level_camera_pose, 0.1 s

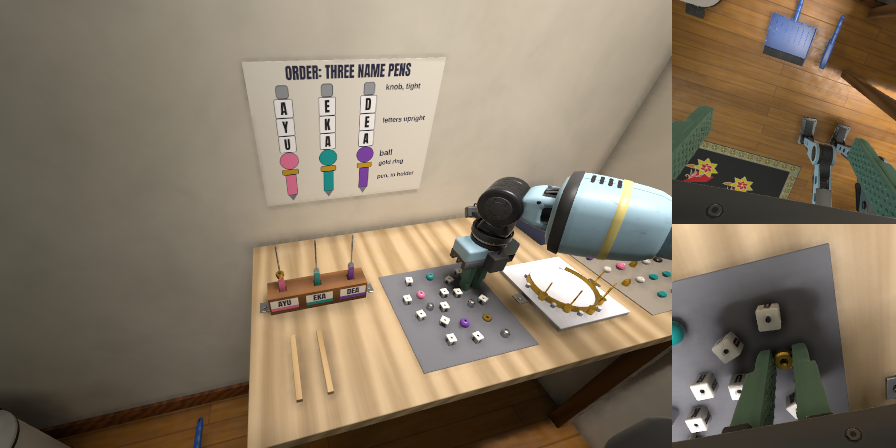R 294 450 398, 0 100 -1, 97 0 23, 15. L -471 222 128, 0 100 0, 95 0 31, 110. Base. Head -18 36. Camera 467, 0 59 81, 100 0 0
R573613350500600499597500523015 L382555282500600500595500531110 B500500500 E500500

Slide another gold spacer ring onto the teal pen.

R573609350500600499597500523000
